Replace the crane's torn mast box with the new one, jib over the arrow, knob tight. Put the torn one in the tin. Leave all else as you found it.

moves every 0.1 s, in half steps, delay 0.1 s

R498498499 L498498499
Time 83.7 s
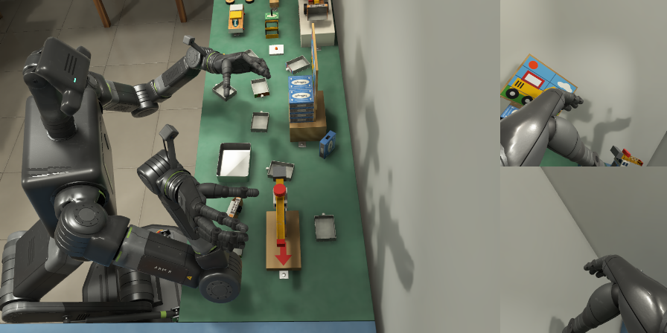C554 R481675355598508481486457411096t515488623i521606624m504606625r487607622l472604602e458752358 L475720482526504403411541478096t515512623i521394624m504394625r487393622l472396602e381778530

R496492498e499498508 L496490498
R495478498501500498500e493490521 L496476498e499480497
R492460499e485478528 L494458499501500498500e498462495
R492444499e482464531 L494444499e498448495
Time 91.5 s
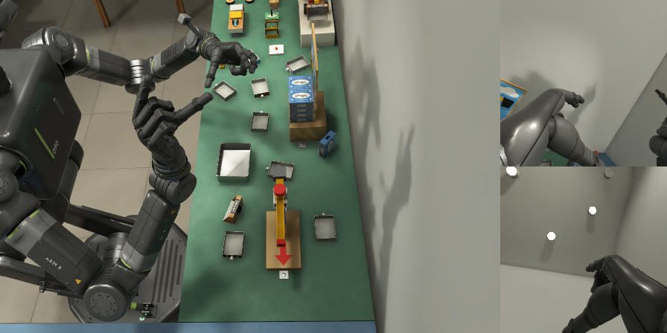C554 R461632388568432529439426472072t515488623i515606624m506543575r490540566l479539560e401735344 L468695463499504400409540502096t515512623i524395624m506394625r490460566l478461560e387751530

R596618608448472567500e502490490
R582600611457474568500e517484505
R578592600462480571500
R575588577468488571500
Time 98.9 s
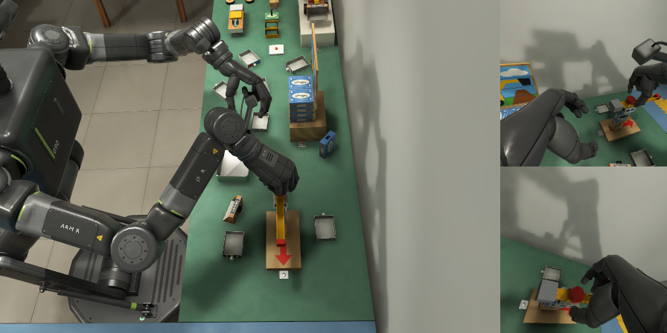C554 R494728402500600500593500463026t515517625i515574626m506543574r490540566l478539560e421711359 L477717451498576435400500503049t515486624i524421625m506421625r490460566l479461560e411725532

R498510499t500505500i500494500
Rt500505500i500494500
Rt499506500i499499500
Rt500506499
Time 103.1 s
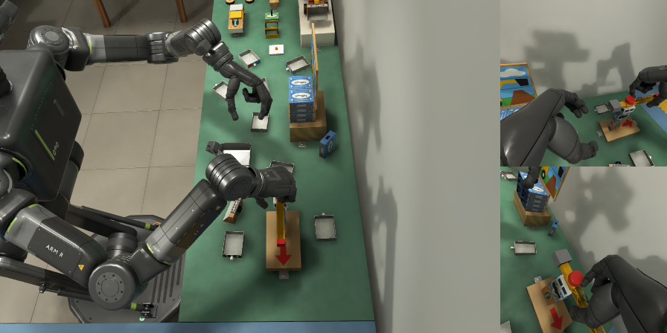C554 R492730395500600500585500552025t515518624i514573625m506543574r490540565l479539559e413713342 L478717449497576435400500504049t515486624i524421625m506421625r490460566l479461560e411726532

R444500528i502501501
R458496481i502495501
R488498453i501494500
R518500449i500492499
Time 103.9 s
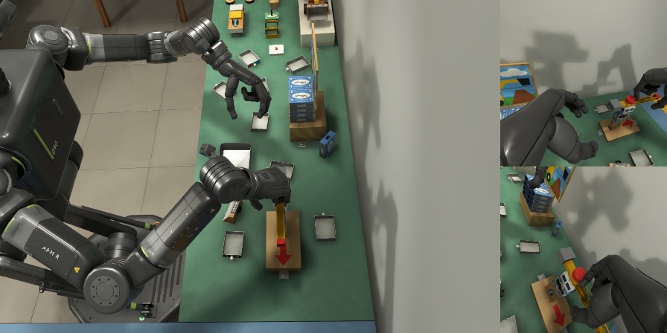C554 R490729394500600501584500554021t515518624i517564623m506543574r490540566l479539559e411714340 L477717450498576435400500504049t515486624i524421625m506421625r490460566l479461560e411726532

R483500558i497516502
R458500556i498519502
R446500542i498520502
R448500527i499518501
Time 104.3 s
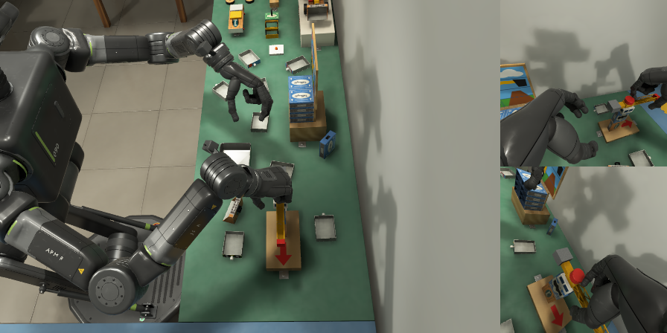C554 R489730394501600499587500550025t515518624i514572624m506543574r490540566l479539559e412713342 L478717448497576435400500504049t515486624i524421625m506421625r490460566l479461560e411726532

R470500513
R498500504i501509500
R536500492
R553502499i501515501
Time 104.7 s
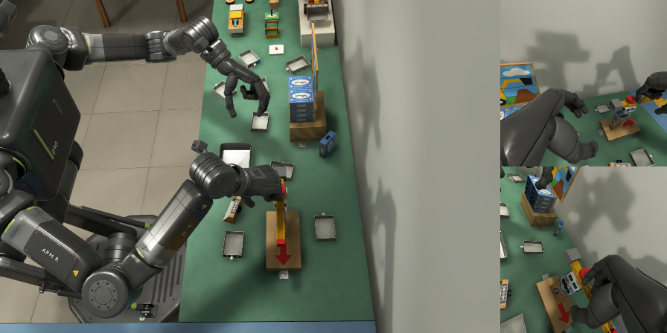C554 R486729395500600500584500554024t515517624i516570624m506543574r490540566l479539559e410715339 L476716452498575434400500503049t515486624i524421625m506421625r490460566l479461560e410726533

R542504523i499519501
R520502548i499525502
R486502562i500523501
R458496549e496506498
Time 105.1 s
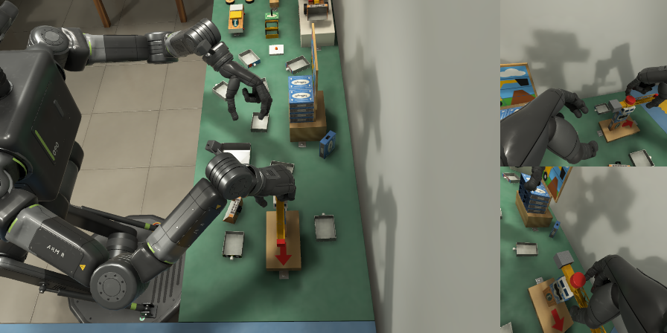C554 R491730398500600501584500554033t515518624i514588626m506543574r490540566l479539559e413713343 L478717449497576435400499503049t515486624i524421625m506421625r490460566l479461560e411726532

R451494507i500492500
R462496472i500486500
R491500452i500487500
R517500451i500490499
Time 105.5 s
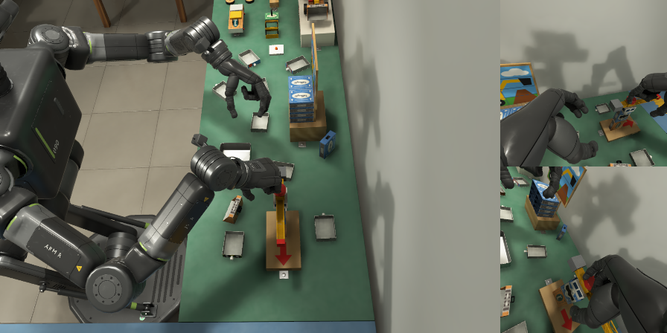C554 R484730400500600500584499555031t515517624i516583626m506543574r490540566l479539559e411715340 L477717451498576434400500503049t515486624i524421625m506421625r490460566l479461560e411726532

R543500462i499492499
R554502482i496500500
R539502522i497507501
R515502546i497512502
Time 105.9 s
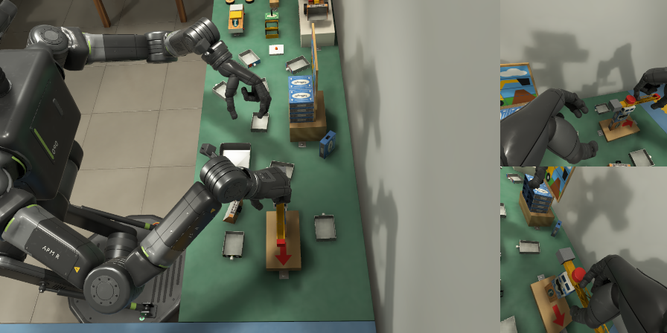C554 R490729394500600501584500554021t515518624i516564623m506543574r490540566l479539559e411713340 L477717450498576435400500504049t515486624i524421625m506421625r490460566l479461560e411726532

R482500555i498516502
R458500556i498518502
R446500542i498519502
R448500527i499516501
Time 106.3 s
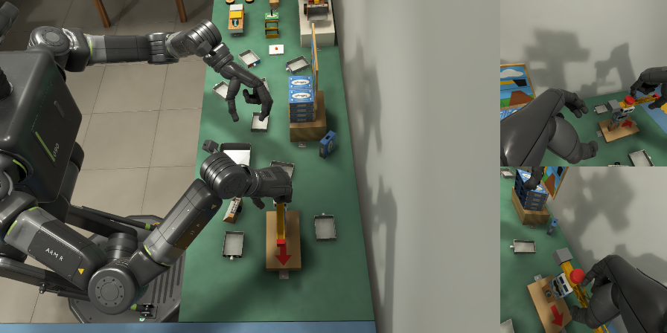C554 R488729394501600499587499549027t515518624i513576625m506543574r490540566l479539559e411714340 L478717448497576435400500504049t515486624i524421625m506421625r490460566l479461560e411726532

R470500513i501511500
R498500504i502507500
R533500495
R550502500
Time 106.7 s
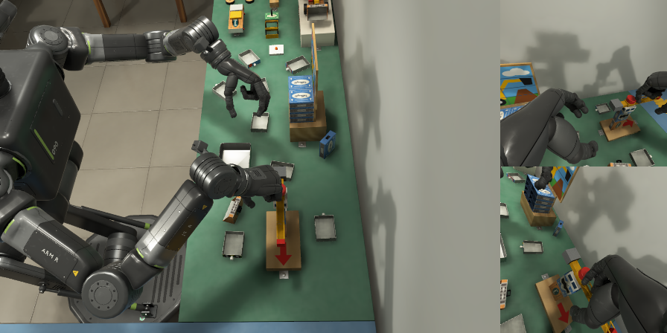C554 R485729395501600500585500553025t515517624i515571625m506543574r490540566l479539559e410715339 L476716452498575434400500503049t515486624i524421625m506421625r490460566l479461560e410726533

R542502523i499518501
R522502549i499524502
R486502562i500524501
R459498552
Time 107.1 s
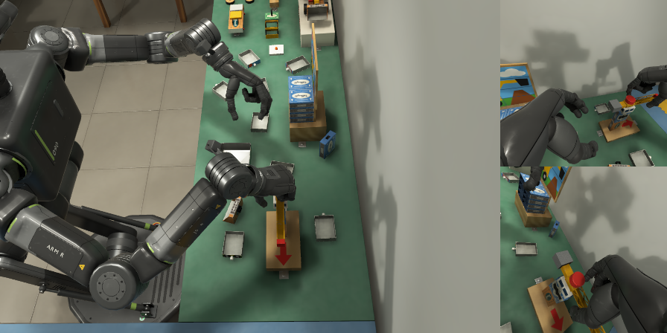C554 R491730398500600501584500554032t515518624i514586626m506543574r490540566l479539559e413713343 L478717449497576435400499503049t515486624i524421625m506421625r490460566l479461560e411726532

R450494509i500494500
R460496476i500487500
R478500471i500488500
Ri500491500
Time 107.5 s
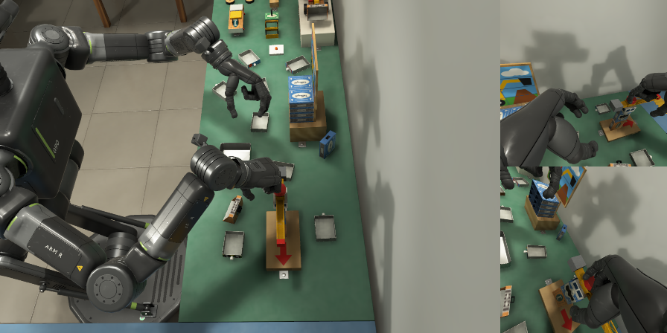C554 R483729399501600500584499555029t515517624i516581625m506543574r490540566l479539559e410716340 L477717451498576435400500503049t515486624i524421625m506421625r490460566l479461560e411726532

Ri499494500
Ri499496500
hold
Ri499499500
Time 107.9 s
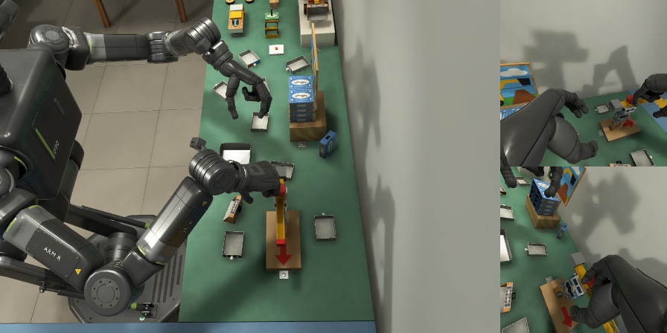C554 R483730399500600500584500554026t515518624i515574625m506543574r490540566l479539559e410716339 L478717450497576435400500503049t515486624i524421625m506421625r490460566l479461560e411726532

R507496485i499500500
R519496467i499501500
R536498468i499503500
R546498485
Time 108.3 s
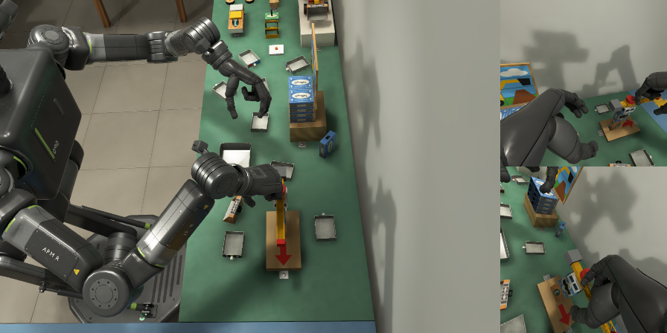C554 R486729394500600500584500554024t515518624i515570625m506543574r490540566l479539559e410715339 L477717450498576435400500503049t515486624i524421625m506421625r490460566l479461560e411726532

R539500520i499508500
R521500547i499510500e522488529
R509498554i500510500e518492528
R505496548i501506500
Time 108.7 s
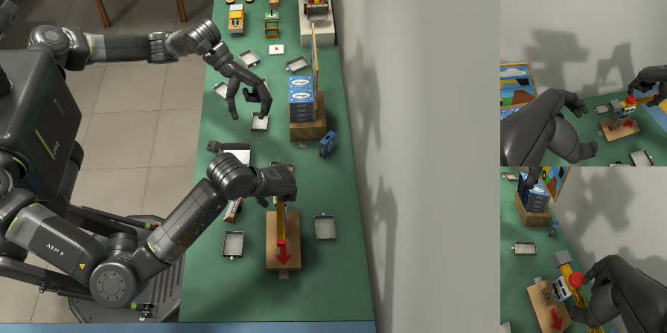C554 R492730397500600500585500553028t515518624i513579625m506543574r490540566l479539559e413713343 L478717450497576435400499504049t515486624i524421625m506421625r490460566l479461560e411726532

R508496526i501500501
R510496511i501497501
Ri501496500
Ri500496500
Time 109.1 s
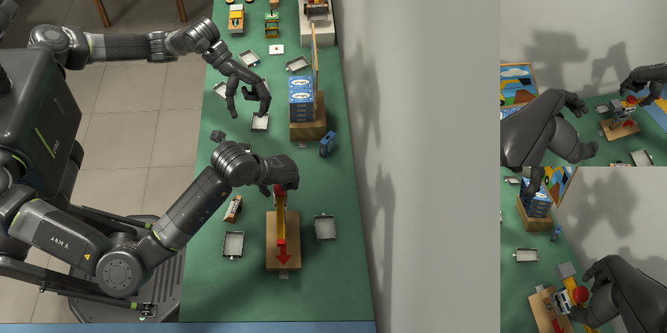C554 R494729402500600500584500554028t515517624i515578625m506543574r490540566l479539559e416712347 L477717451498576435400500503049t515486624i524421625m506421625r490460566l479461560e411726532

Ri500498500
hold
hold
Rt500503500i500496500
Rt500504500i500495500
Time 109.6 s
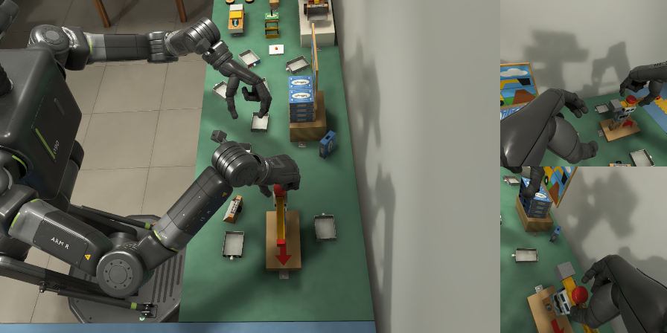C554 R494729402500600500584500554026t515518624i515575625m506543574r490540566l479539559e416712347 L477717450498576435400500503049t515486624i524421625m506421625r490460566l479461560e411726532

Rt500504500i500495500
Rt500504500i500495500
Rt500504500i500495500
Rt500504500i500495500
